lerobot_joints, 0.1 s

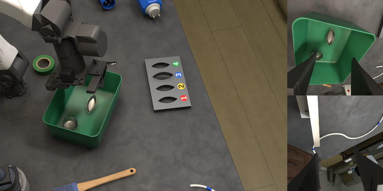R joints -5 -20 125 46 87 18, 327 -302 116, 49 0 -87, 33 92 19, 75. L joints 33 -23 127 63 80 -87, 255 190 104, 9 -26 -96, 85 -48 21, 75. Camera 167 -483 1081, 18 51 -84, 95 -30 3
{"right_j1.pos": -4.9, "right_j2.pos": -19.9, "right_j3.pos": 124.8, "right_j4.pos": 45.6, "right_j5.pos": 87.4, "right_j6.pos": 18.1, "right_grip.pos": 100, "left_j1.pos": 33.2, "left_j2.pos": -22.8, "left_j3.pos": 126.7, "left_j4.pos": 63.2, "left_j5.pos": 80.3, "left_j6.pos": -86.6, "left_grip.pos": 100}

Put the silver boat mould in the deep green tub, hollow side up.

{"right_j1.pos": -4.9, "right_j2.pos": -19.9, "right_j3.pos": 124.8, "right_j4.pos": 45.6, "right_j5.pos": 87.4, "right_j6.pos": 18.1, "right_grip.pos": 100, "left_j1.pos": 30.5, "left_j2.pos": -29.3, "left_j3.pos": 126.6, "left_j4.pos": 63.4, "left_j5.pos": 79.8, "left_j6.pos": -89.1, "left_grip.pos": 100}
